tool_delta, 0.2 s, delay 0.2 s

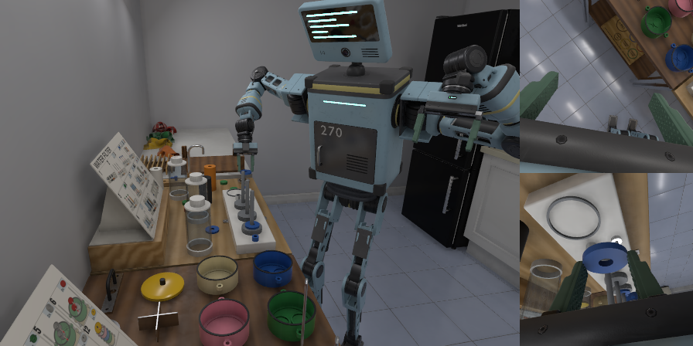R -58 502 1463, 4 87 -50, 99 1 10, 49. L 456 199 811, -28 90 -34, -79 -1 62, 110. Base. Camera 654, 0 33 94, 100 -1 0

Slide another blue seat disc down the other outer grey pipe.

R403488492492499486494 L500500500 B500500500
